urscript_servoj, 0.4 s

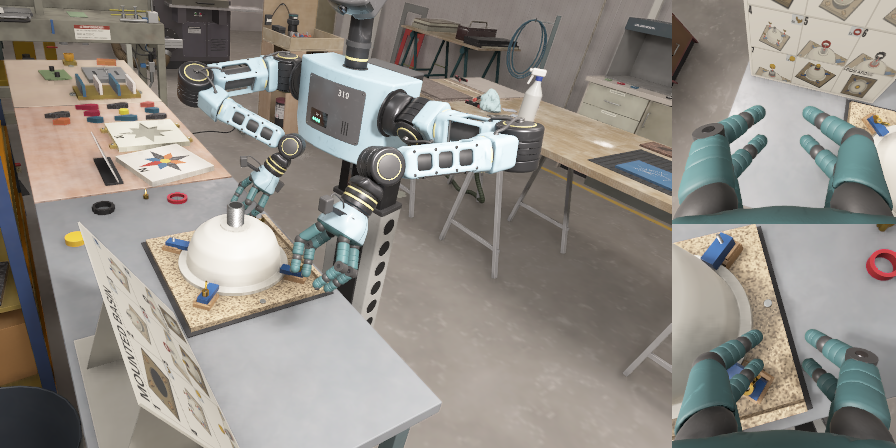R joints 87 19 -118 135 -131 102 61, 328 -100 69, 51 -27 -82, -48 -87 -1, 43, tips 19 -30 131, 19 30 131, -19 29 131, -19 -32 131. L joints -37 103 36 110 -102 52 -55, 555 383 231, 61 -1 -79, -1 -100 0, 38, tips 18 27 131, 19 -27 131, -19 -27 131, -19 27 130. Torso joints 772. Base. Camera 1048 807 712, -68 -54 -50, -67 73 13
servoj([1.5212, 0.3309, -2.0603, 2.3597, -2.2898, 1.7879, 1.0600]) # right
rq_move(156) # right
set_thumb([0.019, -0.030, 0.131]) # right
set_index([0.019, 0.030, 0.131]) # right
set_middle([-0.019, 0.029, 0.131]) # right
set_ring([-0.019, -0.032, 0.131]) # right
servoj([-0.6455, 1.7970, 0.6298, 1.9261, -1.7753, 0.9062, -0.9585]) # left
rq_move(169) # left
set_thumb([0.018, 0.027, 0.131]) # left
set_index([0.019, -0.027, 0.131]) # left
set_middle([-0.019, -0.027, 0.131]) # left
set_ring([-0.019, 0.027, 0.130]) # left
set_torso([0.772])
set_base([0.000, 0.000, 0.0000])

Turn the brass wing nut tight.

servoj([1.5641, 0.1244, -2.0798, 2.3586, -2.1505, 1.8040, 1.2546]) # right
set_middle([-0.019, 0.030, 0.131]) # right
set_ring([-0.019, -0.028, 0.131]) # right
servoj([-0.6446, 1.7943, 0.6295, 1.9244, -1.7738, 0.9067, -0.9627]) # left
set_thumb([0.018, 0.027, 0.130]) # left
set_middle([-0.019, -0.027, 0.130]) # left
set_ring([-0.019, 0.027, 0.131]) # left
set_base([0.000, 0.000, 0.0001])
